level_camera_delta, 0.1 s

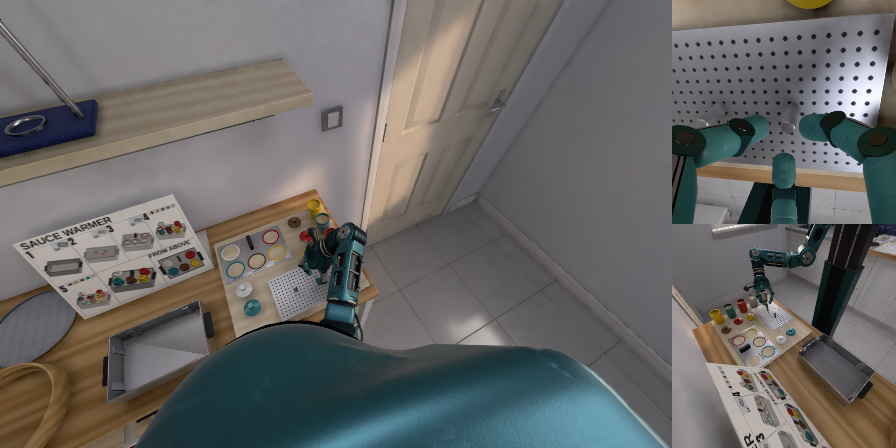R -66 780 346, -17 98 -8, 98 16 -14, 27, tips 0 -22 152, 19 11 153, -19 11 153. Base. Camera 1721, 0 82 58, 100 0 0

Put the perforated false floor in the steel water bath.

R500529500500499500501t500500500i500500500m500500500 B500500500
